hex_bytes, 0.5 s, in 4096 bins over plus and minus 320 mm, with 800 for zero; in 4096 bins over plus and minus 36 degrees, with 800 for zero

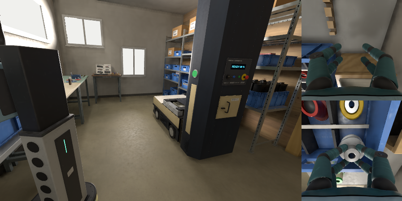R -1125 271 810, 1 100 0, -95 1 -32, 16, tips 19 -16 130, 19 17 130, -19 12 129, -19 -12 129. L -1110 269 237, 0 100 0, -95 0 -31, 47, tips 19 32 131, 19 -32 131, -19 -31 131, -19 32 130. Base. Camera 1220, 1 30 95, 100 -3 0

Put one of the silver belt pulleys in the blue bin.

7FF7FF804800800800FC78008008008008008008008008078007F9801800800800800800800936800800800800800800800800800800800800800800800
